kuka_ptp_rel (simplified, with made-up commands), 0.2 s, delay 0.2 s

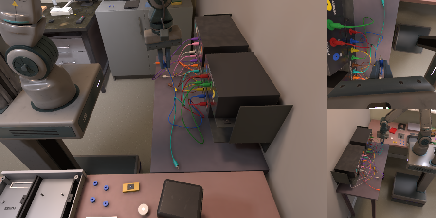R joints -4 13 5 122 -2 43 -91, 456 64 1049, 4 1 -100, -98 -21 -4, 11. Torso joints 580. Base. Camera 476 -540 1427, -4 71 -70, 100 1 -4

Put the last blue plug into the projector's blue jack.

PTP_REL {A1 3.36, A2 0.83, A3 3.85, A4 -0.64, A5 -2.31, A6 -1.88, A7 -20.99}
GRIP(0.0)
